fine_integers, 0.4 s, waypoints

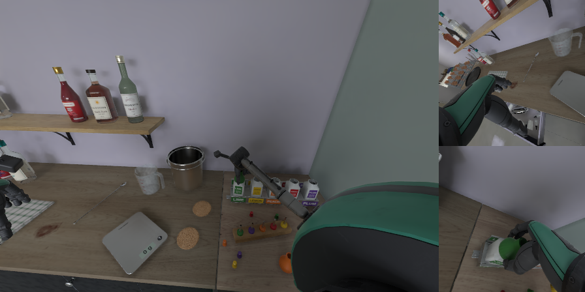R 505 -489 137, 0 1 -100, 51 -86 0, 45, tips 12 16 124, 25 76 125, 6 76 125, -10 43 56, -22 42 51. L 571 207 321, 0 0 -100, -100 0 0, 96, tips 15 12 123, 21 -106 124, 4 -106 125, -13 -107 122, -28 -104 102. Base. Head -36 29. Camera 75 -52 656, 71 -51 -48, -58 -81 0
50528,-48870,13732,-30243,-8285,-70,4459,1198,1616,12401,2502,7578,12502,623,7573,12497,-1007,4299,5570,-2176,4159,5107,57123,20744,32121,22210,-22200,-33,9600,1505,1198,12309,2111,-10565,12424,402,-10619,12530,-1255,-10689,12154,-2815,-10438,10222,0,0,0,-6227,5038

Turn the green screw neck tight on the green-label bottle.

50509,-48997,13561,-31037,4636,112,1243,2040,3841,12008,2304,6510,12322,580,6566,12226,-1038,4245,5581,-2119,4116,5154,57136,20683,32132,22205,-22199,-33,9600,1502,1196,12309,2112,-10564,12424,401,-10618,12530,-1257,-10692,12154,-2816,-10437,10223,-6,-1,-8,-6218,5045
